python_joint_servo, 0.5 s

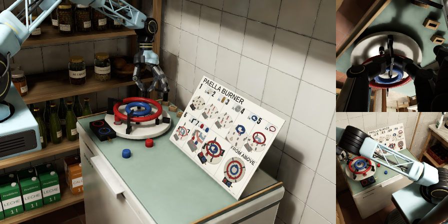R joints -48 67 -37 66 25 69 60, 763 348 985, -13 -27 -96, 71 -69 10, 0, tips 0 -12 176, 30 96 176, 0 11 178, -30 95 176. Torso joints 651. Base. Camera 19 -906 1623, 51 73 -46, 83 -55 5
arm.servo_j([-0.843, 1.163, -0.646, 1.160, 0.433, 1.212, 1.046])
arm.gripper.move(0.000)
arm.move_thumb(0.000, -0.012, 0.176)
arm.move_index(0.030, 0.096, 0.176)
arm.move_middle(0.000, 0.011, 0.178)
arm.move_ring(-0.030, 0.095, 0.176)
torso.move(0.651)
base.move(0.000, 0.000, 0.000)

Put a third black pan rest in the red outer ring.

arm.servo_j([-0.840, 1.176, -0.641, 1.156, 0.436, 1.202, 1.048])
arm.move_thumb(0.000, -0.001, 0.171)
arm.move_index(0.030, 0.095, 0.176)
arm.move_middle(0.000, -0.006, 0.170)
